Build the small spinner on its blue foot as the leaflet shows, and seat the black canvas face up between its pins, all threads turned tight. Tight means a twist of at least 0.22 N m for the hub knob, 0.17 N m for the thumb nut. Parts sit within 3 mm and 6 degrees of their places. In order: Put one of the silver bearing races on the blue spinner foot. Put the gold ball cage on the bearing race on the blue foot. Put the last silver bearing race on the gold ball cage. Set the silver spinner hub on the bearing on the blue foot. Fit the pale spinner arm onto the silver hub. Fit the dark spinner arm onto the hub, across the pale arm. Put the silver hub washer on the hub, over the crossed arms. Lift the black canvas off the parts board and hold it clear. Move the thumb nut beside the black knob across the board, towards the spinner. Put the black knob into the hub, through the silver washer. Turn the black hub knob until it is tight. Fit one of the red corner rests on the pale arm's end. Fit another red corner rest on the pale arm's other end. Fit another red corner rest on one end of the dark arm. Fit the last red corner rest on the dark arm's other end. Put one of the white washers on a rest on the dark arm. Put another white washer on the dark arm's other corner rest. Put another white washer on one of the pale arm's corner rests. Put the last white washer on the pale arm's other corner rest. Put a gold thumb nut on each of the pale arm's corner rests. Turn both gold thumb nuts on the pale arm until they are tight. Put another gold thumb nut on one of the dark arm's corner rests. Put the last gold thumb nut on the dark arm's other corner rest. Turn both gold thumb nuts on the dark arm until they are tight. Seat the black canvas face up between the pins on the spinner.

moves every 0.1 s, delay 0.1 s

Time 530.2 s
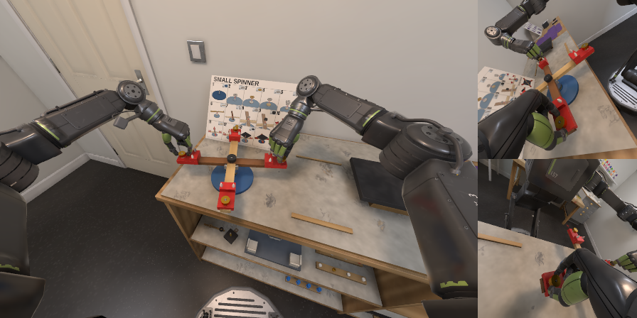C544 R538595350501600500428500430010t515529625i515565626m506543574r490540566l479539559e583549304 L448594356500600500400500496017t516475624i515431625m507455564r490459557l478459552e391551294 E503544

R501499498501526500500t501509497i501489497m500500498r500500498l500500498 L501498499501457500500t500501500m500501507l500501504e480486476
R501499498501530500500t502515495i502483494m500500497r500500497 L501498499500457500500m500500502r500500504l500500503
R502499499500532501500t503516495m500500497l501500497 L501498498500459499500m500500502r500500502l500500502
R502499500500534501500t503516495i503484495m500500497r500500497e528496482 L501499498500460499500m500500502r500500502
R502498500501535500500m500500497r500500497l501500498 L501499499500460500500r500500502
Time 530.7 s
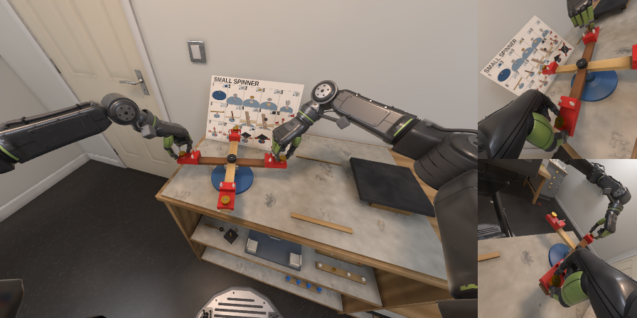C544 R538595351501600499403500476008t514531624i515564625m506543571r490540563l479539557e596550297 L448594356500600500433500426019t516477624i515429625m507457572r490460564l478460558e381546283 E503544

R502498499501536500500m500500497l500500498 L501498500500460500500m500500502l501500501e506487505
R502499499500537501500i502483495m500500497r500500497l500500498 L501499499500459500500r500500501
R501499499500537501500e517484482 L501499499501459500500
R501499499501538500500m500500497r500501497l500501498 L501499500501459500500l500501501e520489520
R501498499501538499500 L500498500500458500500
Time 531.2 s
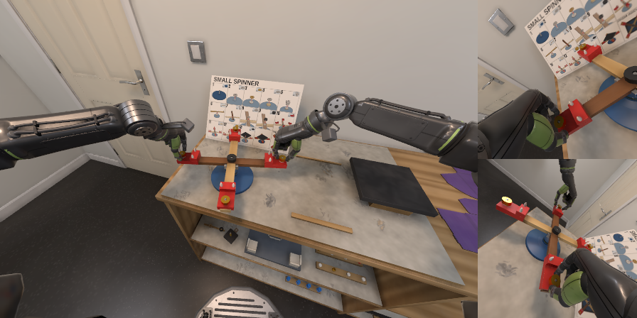C544 R538595351500600500410500543008t515531624i516564626m506544567r491540559l479540554e609544287 L448594356500600501502501400019t516477624i515429625m507457574r490460566l479460559e384540286 E503544

R502498499500537500500m500500497r499501498l500501498 L500498499500458500500
R502499499500536500500 L500500499500460500500e531492525
R501499499500536500500 L501499499500460500500
R501499499500539500500m500501499r500502499l500501499e493501508 L501498499500460500500
R501499499500544500500e489512515 L501499499499459500500
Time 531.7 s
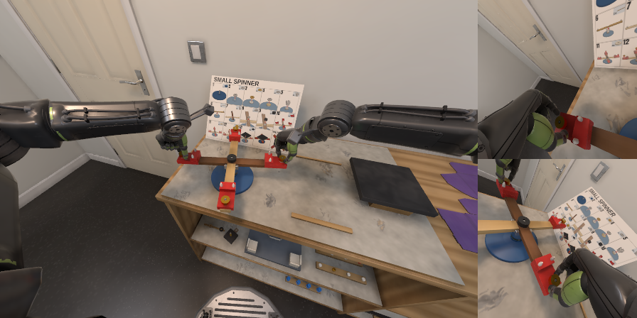C544 R538595351500600500457500590008t516531624i516564626m506544564r490541557l479541552e610533283 L448593357501600502571501430019t516477624i515429625m507457574r490460566l479461560e399535298 E503544

R501499500500548500500 L501500499499465500500e530495516
R501498500500550500500 L501499499500481500500
R501498499500550500500 L500498499e507494502
R500499498500547499500 Lt499500500e503495500
R501499498500537499500e467491517
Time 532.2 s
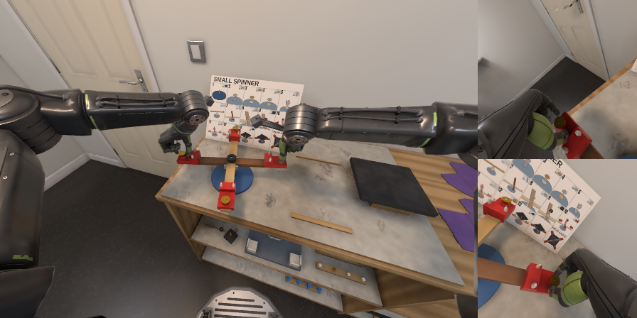C544 R538595351499600500544500590008t516531624i516563626m506545563r490543556l478542551e598534293 L448594356500600501593500463019t516477624i515429625m507457574r490460566l479461560e410533304 E503544

R501499498500520500500
hold
R502499499
hold
Rt500510498i501490497 Lt500495500i500503500
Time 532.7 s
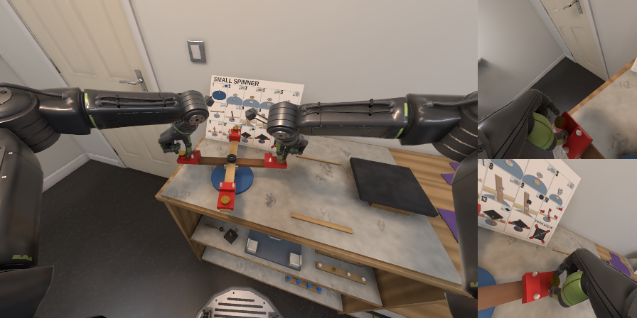C544 R538595350500600500566500575009t516530624i516563626m506545563r490543556l478542551e589531298 L448593356500600501593500463019t515477624i515429625m507457574r490460566l479461560e410532304 E503544

Rt500502500i500499500 L501499499500501500500
R501498499500497500500t500499500i500502500 Lt500495500
R500498499500490500500t500497500i500504500 L501499499500501500500t500496500i500503500
R500499499500481500500t500494500i500508500m500500502r500499501l500499501 L501499499500504500500t500496500i500503500
R500499499500470500500t499494500m500498504r500497503 L501499499500510501500t500496500i500503500
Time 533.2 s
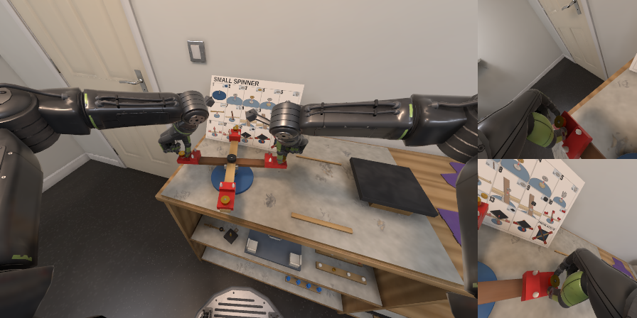C544 R538595350500600500558500582013t516527625i515566626m506545563r490543556l478542551e591531297 L448594356501600501592500461012t515471624i515433625m507457574r490460566l479461560e410532304 E503544

R500499498500460500500t499497500i500504500m500498507r500498506l501498505e531505481 L501499499500520501500t500499500i500501500
R500499498500453500500m500499507l500499504 L500499499500533500500t501493498i501507498m500500499r500500499l500500499
R500498499500451501500i500499500m500501506r500500503 L499499498500542499500t501488496i502513496m500500497r500500497l501500497
R499499499500454501500m500501504r500500502l501499503e524506481 L499498499500544499500t501486495i502514496e466504476
R499499500501458501500r500500502l501499503 L499498499500544500500m500500497r500500497l501499497
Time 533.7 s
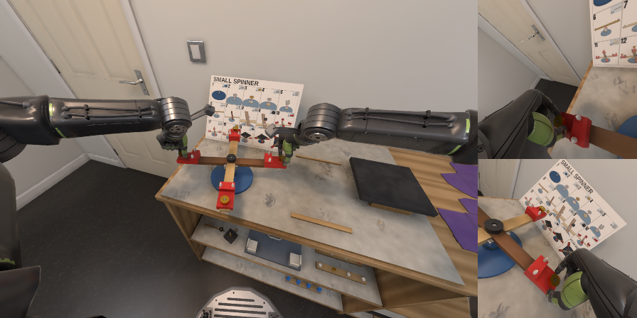C544 R538595350500600499482501598019t515523625i515571626m506543572r490540562l478540556e606535287 L448594356500600500558500419008t517468624i516435625m507457572r490460564l479461558e399533298 E503544

R500498500501460500500r500500502 L500499499501543500500t499487496i502513496m500500497r500500497l501499497
R501499500500462500500r500500502l500500502 L500499499501542499500m500500497e474511477
R500499500500463500500r500500502e501511502 L500499500500541499500t498490497i501511497m500500497r500500497l500500498e480504479
R500499499500464500500 L500499500500539500500t499488497i501513497m500500497l500500498
R500500499500464500500e493514510 L500498499500539500500t499489497i501511497m500500497r500499497l500500498
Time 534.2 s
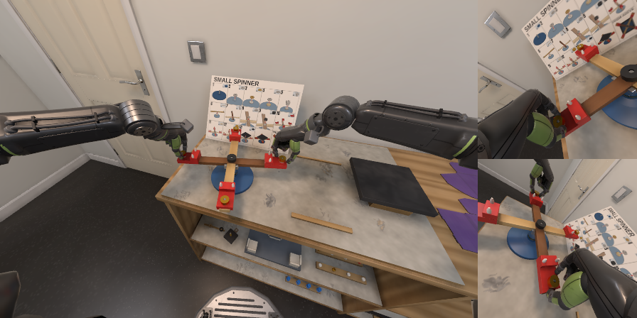C543 R538595351501600500421501562019t515523625i515571626m507543574r490540565l479539559e611540284 L448594357500600500483500401007t516468624i515435624m507457568r490460560l479460554e385536285 E503544

R500500499500465501500 L500499499500538500500t500491498i502510498m500500497l500499498
R500499499500465500500 L500499499501538500500t499495499i501505499
R500499498500465500500 L500499499501539500500m500499498r499499499
R500499499500464500500e476508520 L501498499500540500500r499498499l500499500e504525511
R501500499500461500500 L501499499500543500500m500499500e512533521
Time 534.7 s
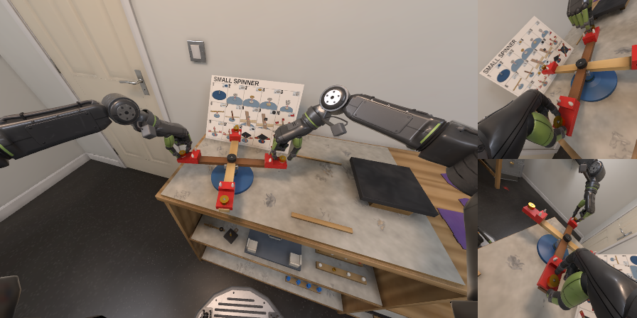C544 R538595351500600499400500501019t515523625i515571626m507543574r490540566l479539559e605547291 L448593357500600501422500437009t515469624i515435625m507456564r490459557l479459552e382542283 E503544

R500500499501457500500 L500500499500547500500
R500500499501456500500 L501499499500548500500
R501499498500457499500e454498523 L502498498500547500500t499492498i501506499
R501499498500469499500 L502499498500535500500t499491497i501508498
R501498498500486499500 L502498498500517500500t500489496i502509497m500500499l500500499
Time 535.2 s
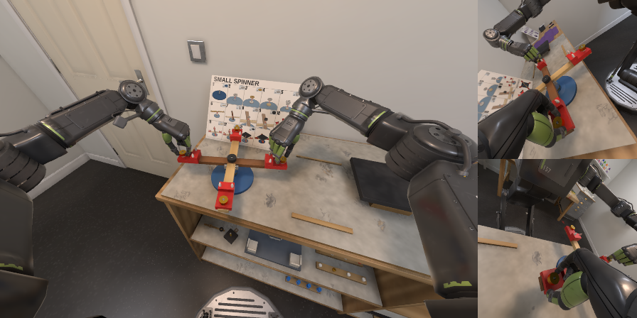C544 R538595350500600500428500430019t515523625i515571626m507543574r490540566l479539559e586549303 L448594356501600500401501516009t515470624i515436625m507455564r490457557l478458552e393552295 E503544

Lt501487496i501508497r500499499
Lt501486496i501508498
Lt502485496i501508498
hold
L501499499500500500500t502485495
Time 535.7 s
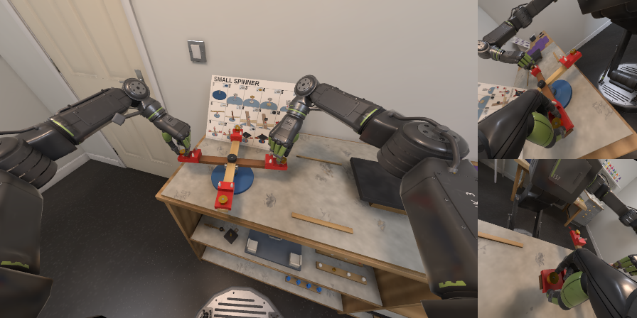C544 R538595350501600500433500426019t515523625i515571626m507543574r490540566l479539559e582549305 L448594356501600500403501524007t514469624i516439624m507456563r490457556l478458551e396553298 E503544

R501499499
hold
hold
R502499495t500506500i500494500 L503499499501499502500t502489497i501507498
R503500492500501500500i500493500 Lt500496499i500503499
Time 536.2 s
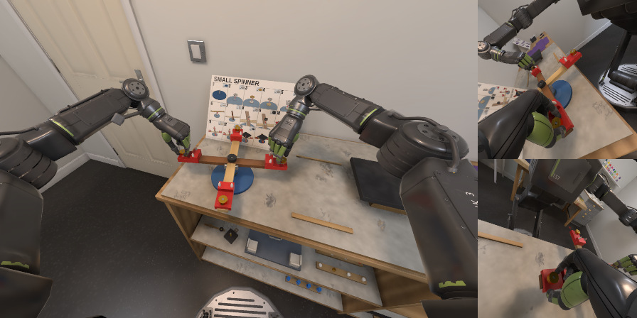C544 R538595350501600500433500426019t515523625i515571626m507543574r490540566l479539559e582549304 L448594356502600499403502524006t515468624i516439624m507456563r490457556l478458551e396553298 E503544

Rt500506500i500493500 L503498499501499502500t500501500i500499500
R502500497500502501500t500505500i500499499 L503498499501498502500t500503500i500497500
R501499499501508501500t500505500 L502498501501492501500t500504499i500495500
R501499499501515500500t500502499i500494499 L501498502500485501500t500505500i500493501m500501505r500500503l500501501
R501499498500526500500t500506498i501486498m500500499r500500499l500500499 L500498502500474501500t499506500i499495501m500502507r500502506l501502505
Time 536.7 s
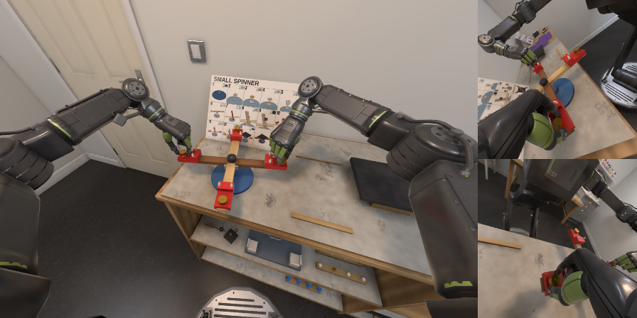C544 R538595349500600500426500432009t515531625i515567626m507543574r490540566l479539559e586549303 L448593357500600500401500515013t515473624i516435624m507456563r490457556l478458551e395553297 E503544

R501499498500537500500t502512496i503481495m500500497r500500497l501500497e533498482 L500498502501463500500t500503501i499496501m499501508r500501504l501501504
R502499499500543500500t503516495i503482494 L500498501501457500500m499500506r500502505l501502504
R502499499500546500500m500500497r500500497l501501497 L501498500500454500500m500500502l500501504e480490477
R503499499501545501500m500500497r500500497l501501497 L501499499500455500500m500500502r500502503l500501504
R503499499501542501500m500500497e526488476 L501498499501458499500m500499502r500500502
